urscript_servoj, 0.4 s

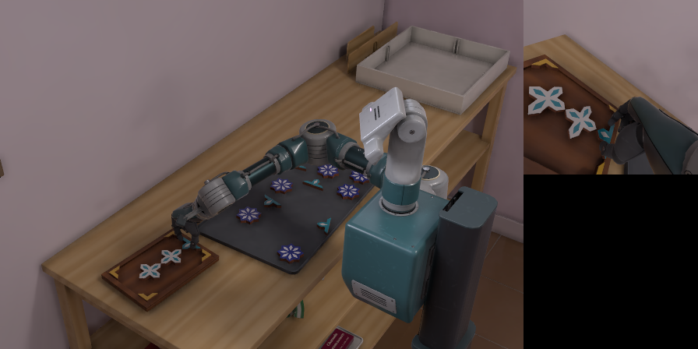R joints 86 16 -96 91 47 -79 87, 604 67 882, 2 0 -100, 99 -10 2, 19, tips 15 24 124, 15 70 126, 7 44 71, -10 41 64, -22 40 58. Torso joints 641. Base. Camera -396 1088 2091, 48 -66 -58, -81 -59 0
servoj([1.4958, 0.2737, -1.6673, 1.5830, 0.8201, -1.3874, 1.5239])
rq_move(206)
set_thumb([0.015, 0.024, 0.124])
set_index([0.015, 0.070, 0.126])
set_middle([0.007, 0.044, 0.071])
set_ring([-0.010, 0.041, 0.064])
set_little([-0.022, 0.040, 0.058])
set_torso([0.641])
set_base([0.000, 0.000, 0.0000])

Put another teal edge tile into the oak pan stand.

servoj([1.5421, 0.5220, -1.6644, 1.8016, 0.8473, -1.3938, 1.5074])
set_thumb([0.015, 0.023, 0.124])
set_middle([0.006, 0.044, 0.074])
set_ring([-0.010, 0.041, 0.065])
set_torso([0.639])
